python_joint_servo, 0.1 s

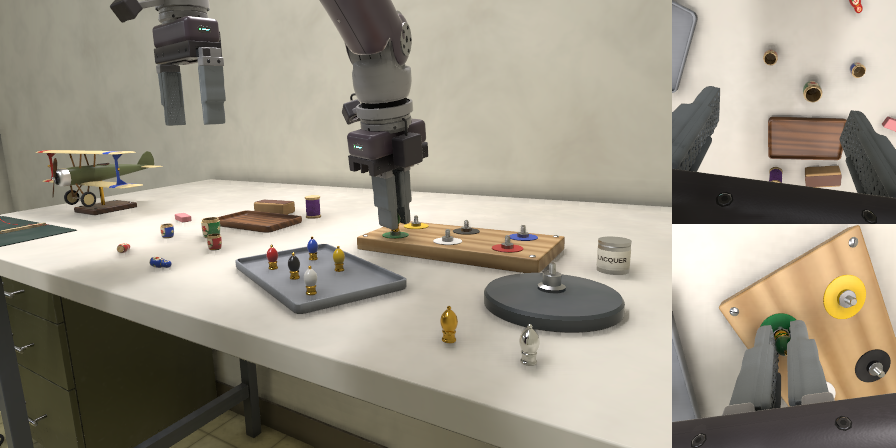R joints -19 75 6 39 0 48 117, 640 8 45, 18 7 -98, 97 -15 17, 12. L joints 6 21 28 83 0 48 -6, 485 235 188, 0 0 -100, 0 100 0, 94. Torso joints 698. Camera 103 -427 188, 68 70 -21, 71 -71 -4
right.servo_j([-0.325, 1.309, 0.105, 0.688, 0.008, 0.840, 2.038])
right.gripper.move(0.012)
left.servo_j([0.106, 0.369, 0.487, 1.443, 0.000, 0.842, -0.106])
left.gripper.move(0.094)
torso.move(0.698)

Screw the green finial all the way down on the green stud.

right.servo_j([-0.326, 1.313, 0.107, 0.688, -0.001, 0.834, 2.081])
right.gripper.move(0.000)
left.servo_j([0.106, 0.371, 0.486, 1.442, 0.000, 0.843, -0.105])
